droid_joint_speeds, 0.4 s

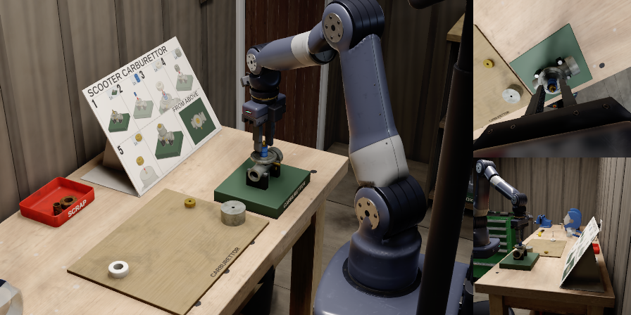R joints 35 29 87 0 65 -15, 420 -252 139, 0 1 -100, -35 -94 0, 31. Torso joints 526. Base. Camera -122 1259 1017, 33 -80 -50, -93 -38 0

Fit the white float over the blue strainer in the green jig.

[-0.18, -0.15, -0.07, -0.03, 0.21, 0.08, 0.68, 0.000, 0.000, 0.000, 0.000]
